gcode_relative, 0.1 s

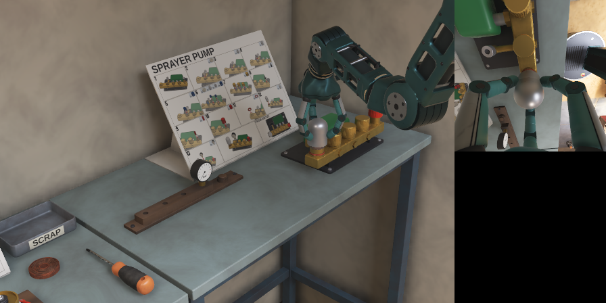R 535 -141 112, -1 0 -100, -84 55 1, 42, tips 0 -32 151, 24 14 152, -24 14 151. Base. Camera -317 897 707, 68 -59 -44, -67 -74 -3

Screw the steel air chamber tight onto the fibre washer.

G91 G1 X-0.3 Y-0.3 Z-0.2 A-0.1 B0.3 C-1.8 S25.6
M100 (middle) -1.1 -0.1 0.5
